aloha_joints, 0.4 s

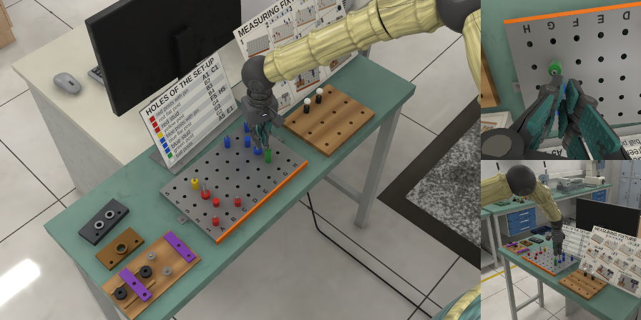R joints 113 31 36 87 -62 -52 -125, 836 -259 104, 0 0 -100, 31 95 0, 6. Torso joints 768. Camera 136 357 1212, 48 -38 -79, -64 -77 -3
[1.968, 0.534, 0.625, 1.513, -1.088, -0.910, -2.181, 0.06, 0.768]

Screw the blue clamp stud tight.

[2.020, 0.430, 0.486, 1.491, -0.909, -0.823, -1.366, 0.00, 0.767]
